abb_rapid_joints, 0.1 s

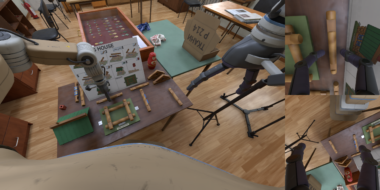R joints 146 29 -107 124 -71 45 96, 284 -199 340, 0 0 -100, 0 100 0, 126, tips 0 -74 146, 0 74 147. L joints 91 29 -114 89 -66 0 0, 409 256 36, 0 0 -100, 87 49 0, 35, tips 0 26 146, 0 -26 146. Torso joints 523. Base. Head 5 57. Camera 90 6 579, 54 5 -84, 9 -100 0
T_ROB_R: MoveAbsJ [146.1,28.9,-107.0,124.3,-70.8,45.4,96.1], vmax, fine, tool0;
T_ROB_R: g_MoveTo 126.1;
T_ROB_R: Set_thumb [0.0,-74.4,146.1];
T_ROB_R: Set_index [0.0,73.6,146.7];
T_ROB_L: MoveAbsJ [90.9,28.9,-114.3,89.1,-65.7,0.4,-0.4], vmax, fine, tool0;
T_ROB_L: g_MoveTo 35.2;
T_ROB_L: Set_thumb [0.0,25.9,145.8];
T_ROB_L: Set_index [0.0,-25.9,146.2];
Set_torso [522.7];
Set_base [0.0,0.0,0.0];
Set_head [5.0,57.0];

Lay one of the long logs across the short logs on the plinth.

T_ROB_L: MoveAbsJ [89.1,28.4,-114.8,87.5,-64.2,-0.6,-1.3], vmax, fine, tool0;
T_ROB_L: Set_thumb [0.0,25.7,145.8];
T_ROB_L: Set_index [0.0,-26.5,146.2];
Set_base [0.1,0.0,0.0];
